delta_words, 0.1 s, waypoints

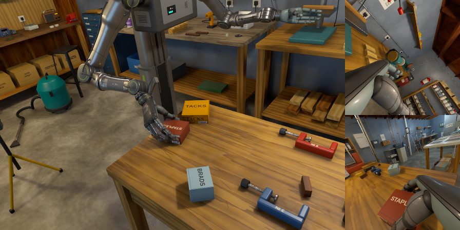R -75 612 852, 72 67 -16, -23 1 -97, 104, tips 19 -9 148, 25 114 149, 5 111 149, -14 109 145, -32 109 129. L 728 370 1465, 37 -2 -93, -93 -8 -37, 114, tips 18 13 147, 25 -124 148, 5 -124 149, -15 -125 145, -33 -123 122. Camera 655, -7 54 84, 99 13 0

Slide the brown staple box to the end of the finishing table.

R left 1 tipnear 1 open 2t500499500i501501500m500501500r500500500l500501500 L right 0 tipaway 0
